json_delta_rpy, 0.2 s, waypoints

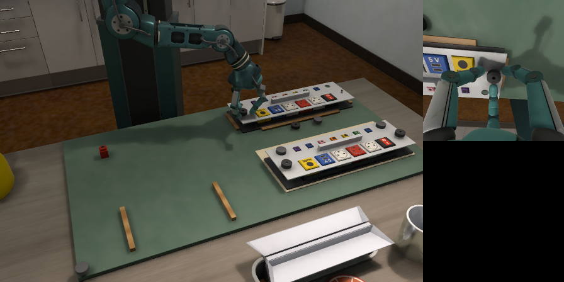R 3 348 816, 0 0 -100, 8 -100 0, 38, tips 0 -27 152, 24 14 153, -24 14 152. Base. Camera 1004 403 1457, -79 -12 -61, -15 99 -1

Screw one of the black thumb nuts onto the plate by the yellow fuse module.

{"arm": {"position": {"x": 0.0, "y": 0.0, "z": -0.1}, "grip": 0.20, "thumb": {"thumb_x": 0.0, "thumb_y": 1.0, "thumb_z": -1.0}, "index": {"index_x": -2.0, "index_y": -1.0, "index_z": -1.0}, "middle": {"middle_x": 2.0, "middle_y": -1.0, "middle_z": -1.0}}}
